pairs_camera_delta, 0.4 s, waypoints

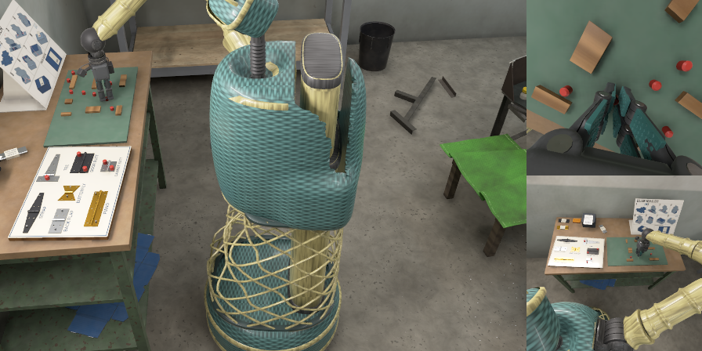R -609 -312 2104, 0 75 67, -37 -62 69, 9. Base. Camera 1208, 0 -74 -67

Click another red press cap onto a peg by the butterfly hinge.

position x=+0 y=+0 z=+1 grip=-4
